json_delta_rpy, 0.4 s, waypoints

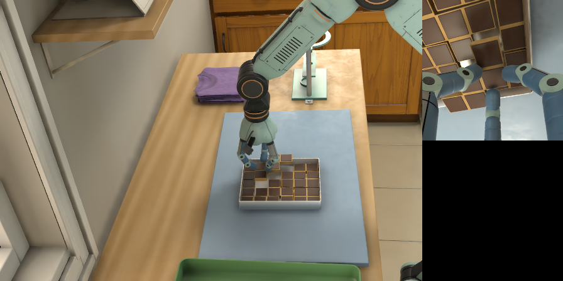R 489 45 932, -1 -3 -100, 83 -56 1, 26, tips 0 -22 146, 17 11 146, -18 11 146. Base. Camera 201 1163 1868, 28 -76 -59, -96 -27 -12

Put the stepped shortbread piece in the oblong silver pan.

{"arm": {"position": {"x": -1.5, "y": 1.7, "z": -9.5}, "grip": 0.08, "thumb": {"thumb_x": 0.0, "thumb_y": 8.0, "thumb_z": -3.2}, "index": {"index_x": -9.3, "index_y": -6.1, "index_z": -4.8}, "middle": {"middle_x": 9.2, "middle_y": -5.5, "middle_z": -4.4}}}
